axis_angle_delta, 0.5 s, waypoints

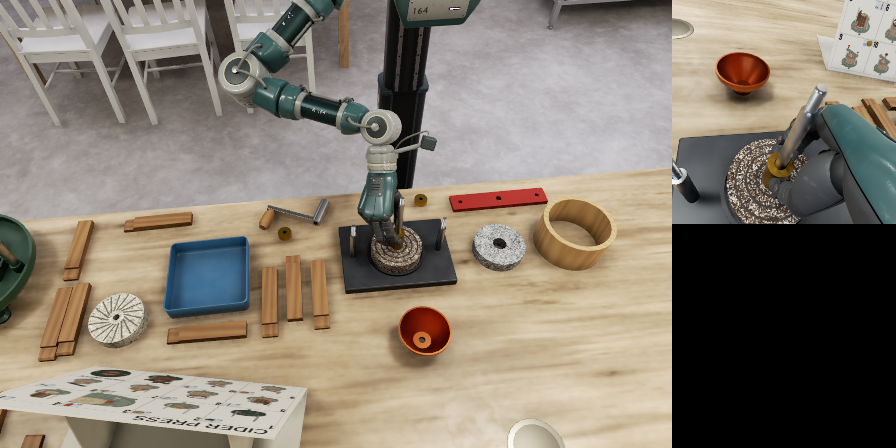R 530 -118 88, 18 33 -93, 87 -49 -1, 18, tips 13 32 123, 24 65 125, 7 65 125, -10 40 59, -21 40 53. Base. Camera 1123 -265 903, -61 2 -79, 7 100 -3

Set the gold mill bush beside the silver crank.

position: 0.0 -0.1 6.0; gripper: 0.4; thumb: 0.6 2.4 -1.0; index: -0.3 -1.4 -0.5; middle: -0.1 -1.4 -0.6; ring: -0.1 0.3 -0.3; little: 0.0 0.2 -0.2
base: 0.0 0.0 0.0
